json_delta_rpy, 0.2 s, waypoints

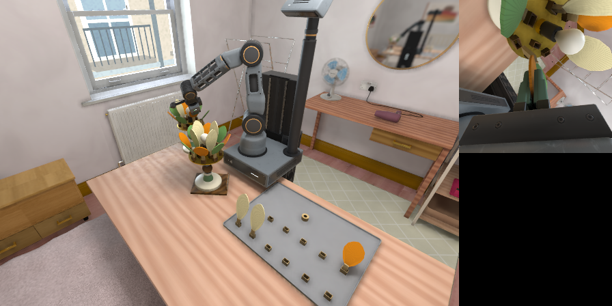R 182 -324 1091, -40 -40 -82, -25 -81 53, 2. Base. Camera 859 657 1573, -58 -61 -54, -72 70 -1

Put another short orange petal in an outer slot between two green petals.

{"arm": {"position": {"x": 0.0, "y": -0.6, "z": -3.5}, "rotation": {"roll": -0.2, "pitch": -0.2, "yaw": -0.4}, "grip": 0.03}}
